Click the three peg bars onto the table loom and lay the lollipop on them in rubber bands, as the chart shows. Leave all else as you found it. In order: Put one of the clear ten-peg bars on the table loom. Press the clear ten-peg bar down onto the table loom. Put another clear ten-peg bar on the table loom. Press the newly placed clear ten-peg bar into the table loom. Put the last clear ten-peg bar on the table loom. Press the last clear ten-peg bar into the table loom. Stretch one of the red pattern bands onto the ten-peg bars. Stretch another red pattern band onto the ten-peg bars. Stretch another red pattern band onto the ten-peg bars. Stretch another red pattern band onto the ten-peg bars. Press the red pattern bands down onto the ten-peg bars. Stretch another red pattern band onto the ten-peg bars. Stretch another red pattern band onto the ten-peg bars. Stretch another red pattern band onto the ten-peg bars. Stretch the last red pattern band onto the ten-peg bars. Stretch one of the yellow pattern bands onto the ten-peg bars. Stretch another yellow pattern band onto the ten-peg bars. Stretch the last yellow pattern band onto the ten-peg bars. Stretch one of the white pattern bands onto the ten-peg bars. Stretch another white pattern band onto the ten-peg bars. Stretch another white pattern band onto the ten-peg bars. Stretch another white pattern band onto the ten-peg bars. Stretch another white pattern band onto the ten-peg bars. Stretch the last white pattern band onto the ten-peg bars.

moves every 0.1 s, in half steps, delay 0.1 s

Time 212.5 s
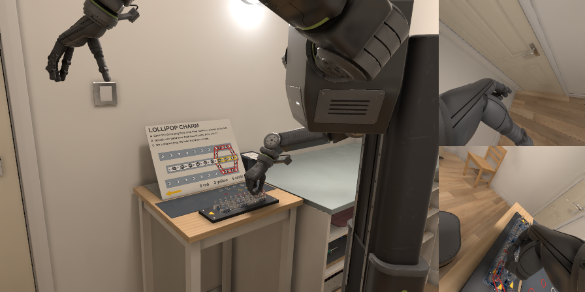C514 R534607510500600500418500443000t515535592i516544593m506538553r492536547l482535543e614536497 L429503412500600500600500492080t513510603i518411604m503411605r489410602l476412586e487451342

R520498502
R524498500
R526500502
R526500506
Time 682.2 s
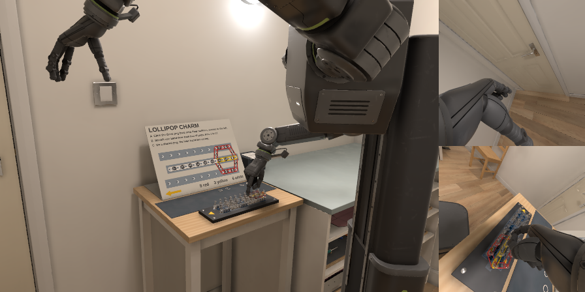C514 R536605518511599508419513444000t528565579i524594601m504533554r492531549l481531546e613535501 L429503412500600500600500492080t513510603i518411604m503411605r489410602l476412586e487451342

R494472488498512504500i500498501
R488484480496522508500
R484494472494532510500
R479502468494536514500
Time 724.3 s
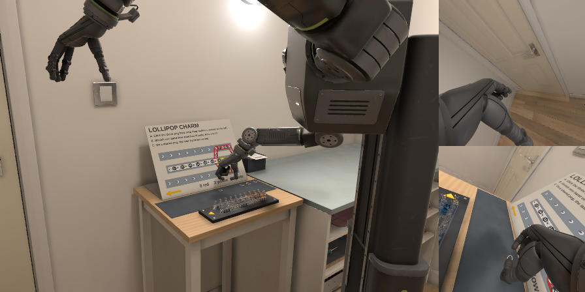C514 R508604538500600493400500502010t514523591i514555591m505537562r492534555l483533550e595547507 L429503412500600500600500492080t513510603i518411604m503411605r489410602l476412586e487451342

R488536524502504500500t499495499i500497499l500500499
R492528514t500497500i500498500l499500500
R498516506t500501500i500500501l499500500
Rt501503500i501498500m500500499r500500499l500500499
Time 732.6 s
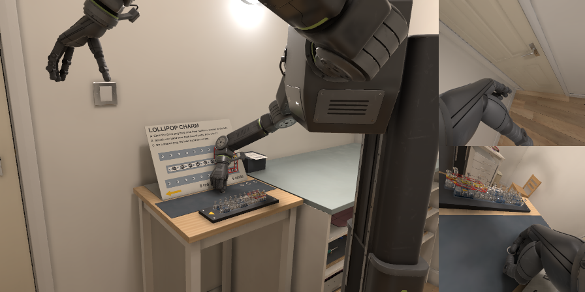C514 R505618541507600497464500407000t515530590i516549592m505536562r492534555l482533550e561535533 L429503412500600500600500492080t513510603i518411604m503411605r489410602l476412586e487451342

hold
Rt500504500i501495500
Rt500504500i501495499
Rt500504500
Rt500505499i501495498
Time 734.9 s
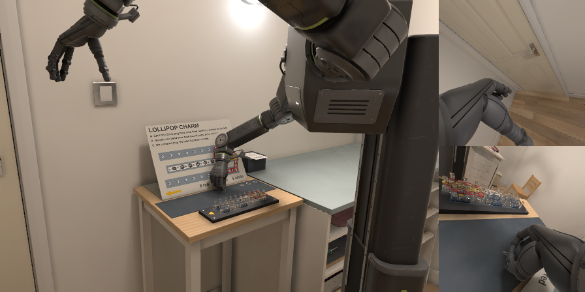C514 R504615539507600497464500407000t515535591i518544592m505537554r492535548l482535544e562531535 L429503412500600500600500492080t513510603i518411604m503411605r489410602l476412586e487451342

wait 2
Rt499502498i499497498m500500502r500500502l500500501
Rt499498499i498501499m500499506r500499505l500499503
Rt499496500i498504500m500499507r500499504l501498506
Rt500496500m500500506
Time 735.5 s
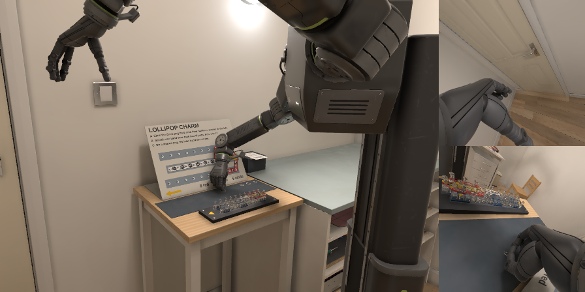C514 R504615539507600497464500407000t515535591i516544592m505537556r492535550l482534545e562532535 L429503412500600500600500492080t513510603i518411604m503411605r489410602l476412586e487451342

Rm500500502r500500502l500499503
Rt500499500m500500501
Rl500500501
Rr500500502
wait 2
Rt500504500i500496500
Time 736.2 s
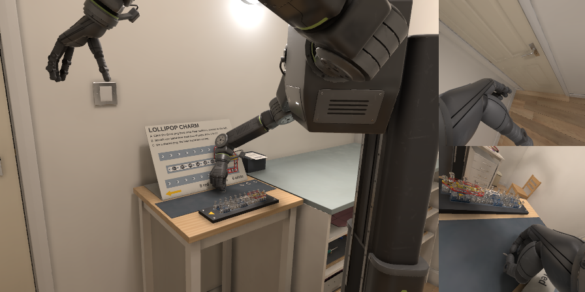C514 R504615539507600497464500407000t514531591i515548592m505536562r492534555l482533550e562532535 L429503412500600500600500492080t513510603i518411604m503411605r489410602l476412586e487451342

Rt500505500i501495499
Ri501495499
Rt500504500i501495499
Rt500505500
Rt500505499i500495498
Ri500497498
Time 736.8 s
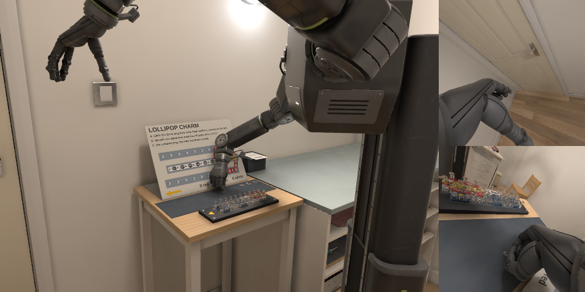C514 R504615539507600497464500407000t514536592i516544593m505536562r492534555l482533550e562532535 L429503412500600500600500492080t513510603i518411604m503411605r489410602l476412586e487451342

Rt501504496i501495496r500500499l500500499
Rt502507495i502492495m500500498r500500497l500500498
R502494498m500500497
R502490498l501500498
R502482498m500500497r499500498l501501498
R502476498m500500497r499500498
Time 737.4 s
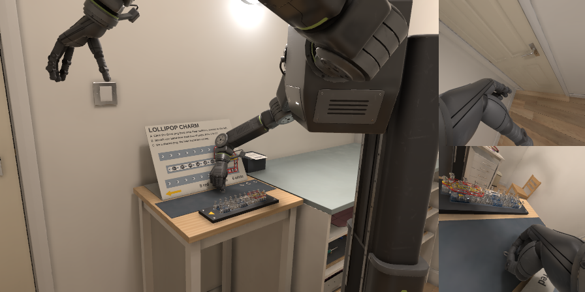C514 R504615539507600498464500407000t514535592i516543593m506536559r492534553l482533548e562531535 L429503412500600500600500492080t513510603i518411604m503411605r489410602l476412586e487451342

R502472498r500500498l500500498
R502470498m500500497r500500498l500500498
R502476498r500500498
R502482498m500500498r500500498l500500498
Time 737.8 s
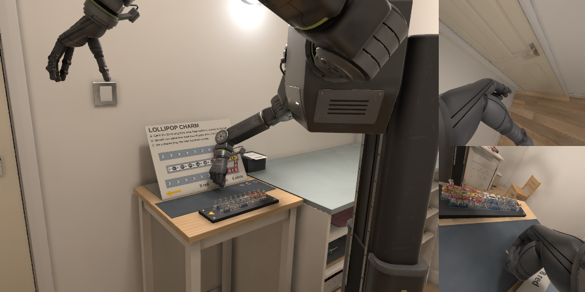C514 R504611539507600498464500407000t514535592i516543593m506536556r492534551l482533546e564529537 L429503412500600500600500492080t513510603i518411604m503411605r489410602l476412586e487451342

Rm500500498r500501498
R502494498m500501498l500501498
hold
Rr500501499
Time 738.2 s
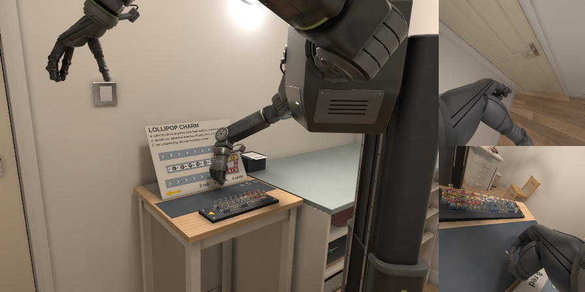C514 R504609539507600498464500407000t514535592i516543593m506537554r492535548l482533544e564527538 L429503412500600500600500492080t513510603i518411604m503411605r489410602l476412586e487451342

Rl500501499
hold
Rr499501499
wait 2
R504490492500506500500
R506478484500510502500
R510464470502518502500
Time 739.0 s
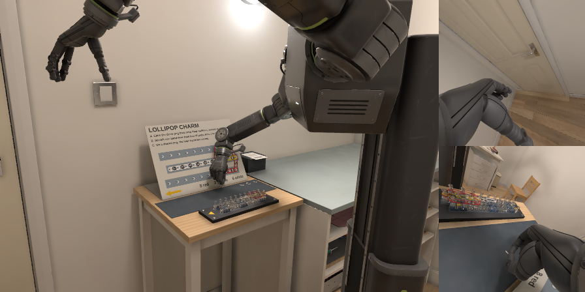C514 R504609539507600497463500407000t514535592i516543593m506537553r491536547l482535542e565527538 L429503412500600500600500492080t513510603i518411604m503411605r489410602l476412586e487451342

R511454458502526504500
R515460444502530504500
R517470432502532504500
R523484414502534504500e540452509
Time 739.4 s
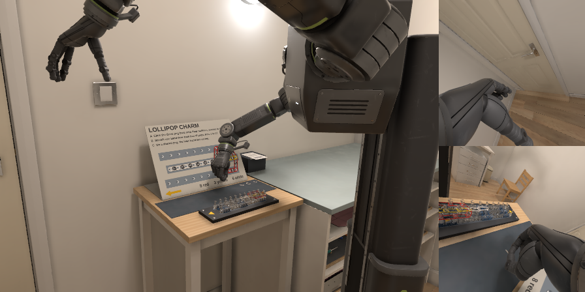C514 R505603534505600498452501413000t514535592i516543593m506537553r491536547l482535542e572519541 L429503412500600500600500492080t513510603i518411604m503411605r489410602l476412586e487451342

R526494396502538504500
R528500386502542504500
R528500384502544504500
R526498392500538504500
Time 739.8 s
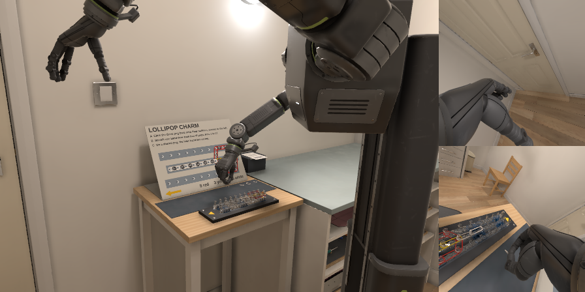C514 R508601521503600500437502423000t514535592i516543593m506537553r491536547l482535542e578510542 L429503412500600500600500492080t513510603i518411604m503411605r489410602l476412586e487451342

R522496404498532506500
R517502426498524506500
R513510450500518504500
R510520474500510502500
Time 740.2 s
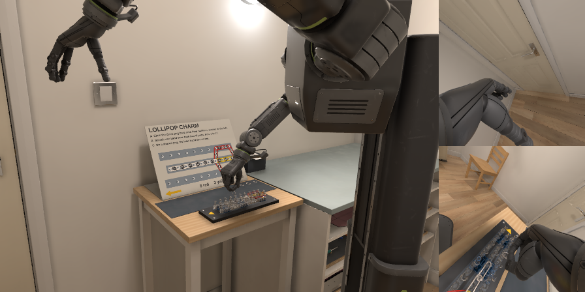C514 R513602502501600500421501439000t514535592i516543593m506537553r491536547l482535542e583511541 L428503412500600500600500492080t513510603i518411604m503411605r489410602l476412586e487451342

R508526488
R506522498
R508514504
R510506504
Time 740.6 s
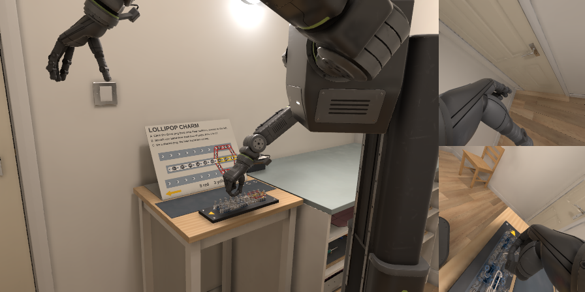C514 R514605499500600500418500443000t514535592i516543593m506537553r491536547l482535542e587518537 L429503412500600500600500492080t513510603i518411604m503411605r489410602l476412586e487451342

R512504504
R514504502
R516504500
R514502498
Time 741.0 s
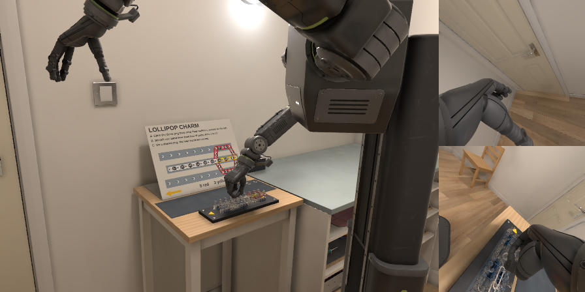C514 R515606500500600500418500443000t514535592i516543593m506537553r491536547l482535542e587517537 L429503412500600500600500492080t513510603i518411604m503411605r489410602l476412586e487451342

R510500498
R504500506
R498500512
R496500514
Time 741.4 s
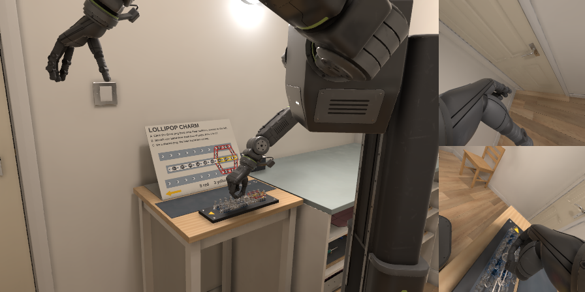C514 R517607500500600500418500443000t514535592i516543593m506537553r491536547l482535542e588516537 L429503412500600500600500492080t513510603i518411604m503411605r489410602l476412586e487451342

R498498512
R504498506
R508498500
R514498498
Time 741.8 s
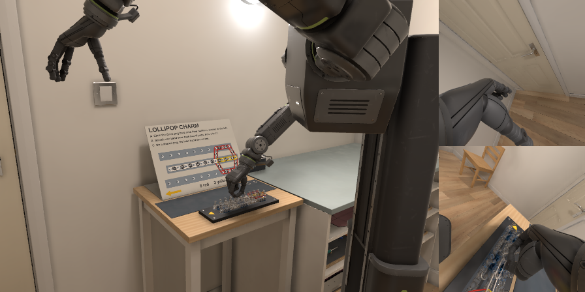C514 R516607503500600500418500443000t514535592i516543593m506537553r491536547l482535542e585514539 L429503412500600500600500492080t513510603i518411604m503411605r489410602l476412586e487451342

R518498500
R522498504
R524500508
R524500508
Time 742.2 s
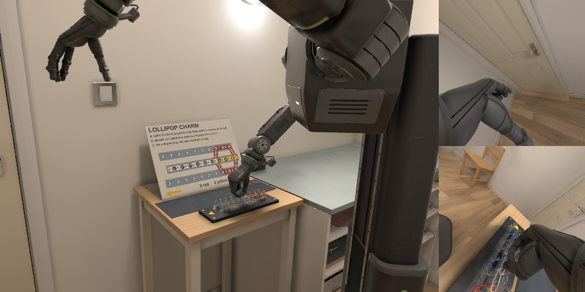C514 R519607503500600500418500443000t514535592i516543593m506537553r491536547l482535542e586512539 L429503412500600500600500492080t513510603i518411604m503411605r489410602l476412586e487451342

R524502506
R522502504
R516502504
R508500506
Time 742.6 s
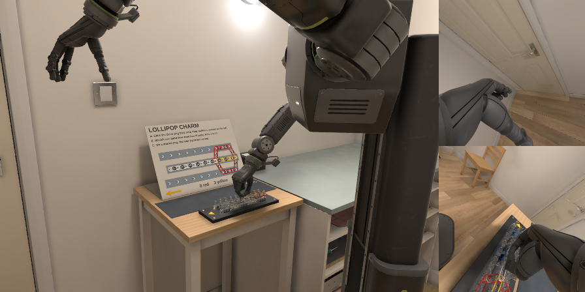C514 R522607504500600500418500443000t514535592i516543593m506537553r491536547l482535542e586509540 L429503412500600500600500492080t513510603i518411604m503411605r489410602l476412586e487451342

R500500508
R496500510
R492500512500502500500
R490500512500508500500
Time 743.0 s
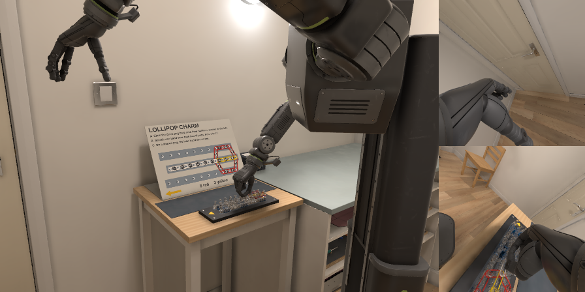C514 R523607505500600500418500443000t514535592i516543593m506537553r491536547l482535542e584508541 L429503412500600500600500492080t513510603i518411604m503411605r489410602l476412586e487451342

R490498512500516500500
R494496510502526500500
R496496508502532500500
R500496502502536502500
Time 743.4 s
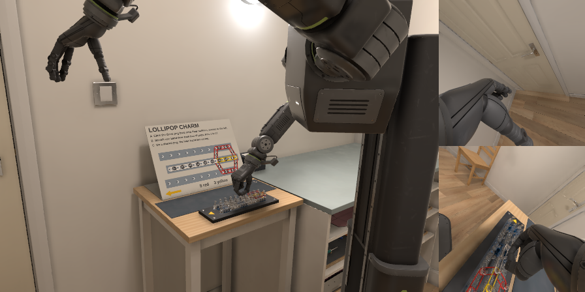C514 R521607508500600499414500449000t514535592i516543593m506537553r491536547l482535542e588510539 L429503412500600500600500492080t513510603i518411604m503411605r489410602l476412586e487451342

R502498496500536502500
R502500492500532500500
R502502492500528500500
R500504492
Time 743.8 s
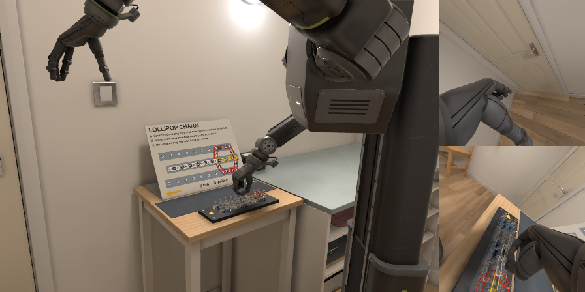C514 R521607508500600500406500467000t514535592i516543593m506537553r491536547l482535542e602520527 L429503412500600500600500492080t513510603i518411604m503411605r489410602l476412586e487451342

R502504494
R502504496
hold
Ri501494495
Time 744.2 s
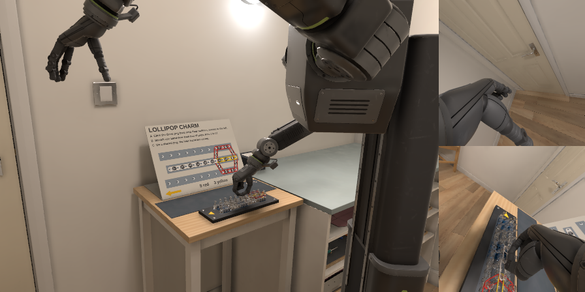C514 R521608507500600500403500474000t514535592i516543593m506537553r491536547l482535542e605524521 L429503412500600500600500492080t513510603i518411604m503411605r489410602l476412586e487451342

Ri502493495
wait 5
R502498498500490500500
R502494496500478500500
R504492494500466500500i501493496
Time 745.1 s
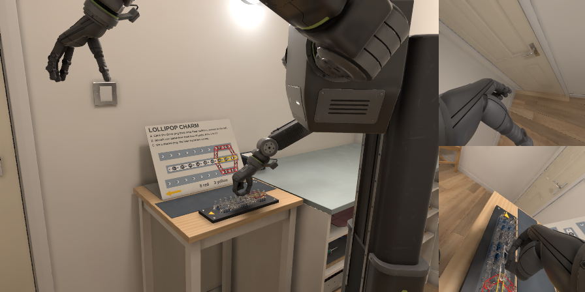C514 R521608507500600500404500472000t514535591i516543592m506537553r491536547l482535542e605524521 L429503412500600500600500492080t513510603i518411604m503411605r489410602l476412586e487451342

R502492490500460500500t501506497i501494497r500500501l500500501
R500494486500458500500i501494496m500500501
R496496484500460500500
R494498486500472500500t502507496
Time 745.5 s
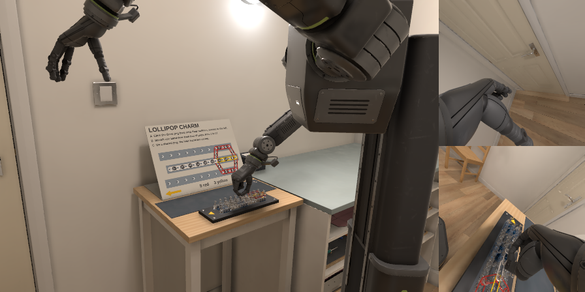C514 R521607506500600500411500454000t514535592i516543593m506537553r491536547l481535543e595515534 L429503412500600500600500492080t513510603i518411604m503411605r489410602l476412586e487451342

R492498488i502493495
R490496488500494500500m500500499
R492494488r500500499
R492492490t502508495
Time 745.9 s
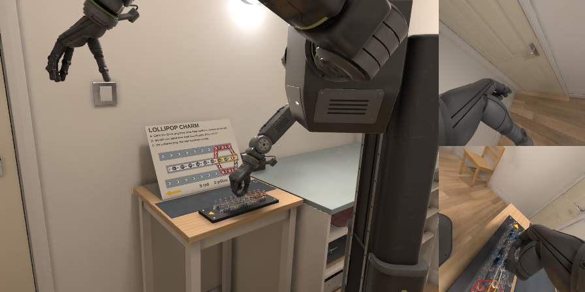C514 R519607503500600500418500443000t514535592i516543593m506537553r491536548l481535543e587512539 L429503412500600500600500492080t513510603i518411604m503411605r489410602l476412586e487451342

R494492494
hold
hold
hold
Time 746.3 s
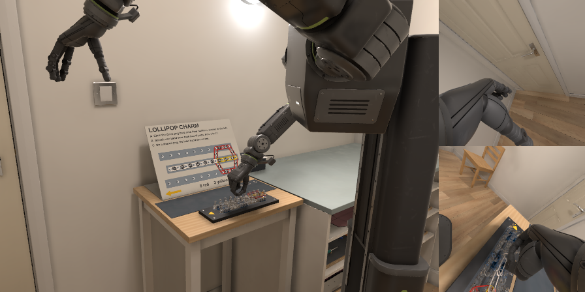C514 R518606503500600500418500443000t514535591i516543592m506537553r491536547l481535543e587513539 L429503412500600500600500492080t513510603i518411604m503411605r489410602l476412586e487451342

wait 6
R502488496
R500476496
R498468500
R496466504e500480506
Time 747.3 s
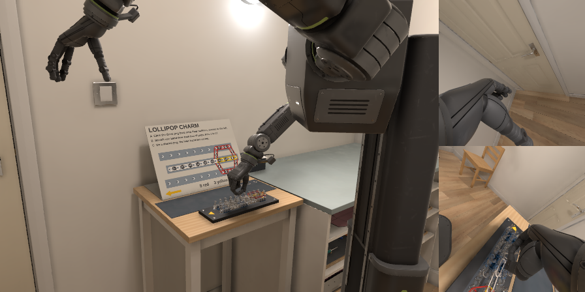C514 R518604503500600500418500443000t514535591i516543592m506537553r491536547l481535543e588512539 L429503412500600500600500492080t513510603i518411604m503411605r489410602l476412586e487451342

R490474516498500498500e480468518
R484484530496500498500e458466525
R473494552496500496500e431454535
R463498571496500496500e442472525
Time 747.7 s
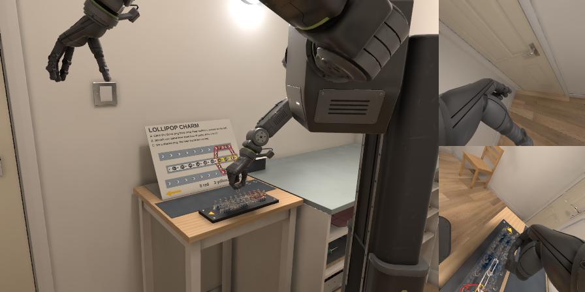C514 R517600505501600499418500443000t514535591i516543592m506537553r491536547l481535543e585507541 L429503412500600500600500492080t513510603i518411604m503411605r489410602l476412586e487451342

R459498575496500496500e472500508
R463498567494502498500e496522496
R475506548494502498500e502532492
R483516534
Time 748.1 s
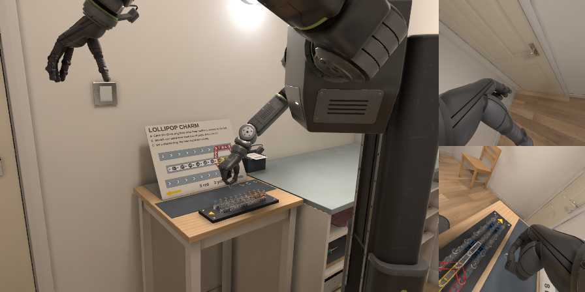C514 R510600516503600496418501443000t514535591i516543592m506537553r491536547l481535543e579505544 L428503412500600500600500492080t513510603i518411604m503411605r489410602l476412586e487451342

R490522520
R494522510
R498514502
hold
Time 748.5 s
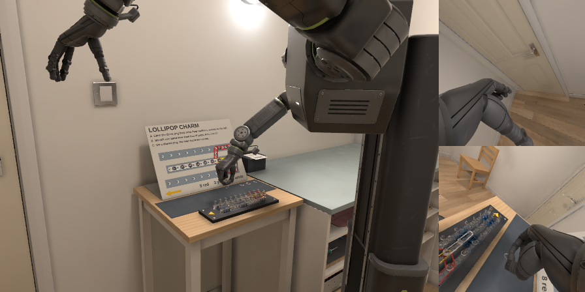C514 R508603521504600494418500443000t514535591i516543592m506537553r491536547l481535543e579511542 L429503412500600500600500492080t513510603i518411604m503411605r489410602l476412586e487451342

hold
hold
hold
hold
hold
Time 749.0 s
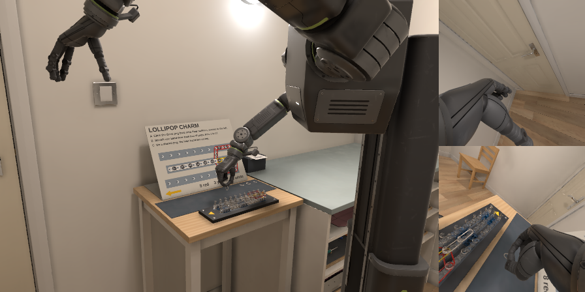C514 R508604521504600494418500443000t514535591i516543592m506537553r491536547l481535543e579512542 L429503412500600500600500492080t513510603i518411604m503411605r489410602l476412586e487451342

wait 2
R504492490
R508488478
R511482458504500502500
R517480442
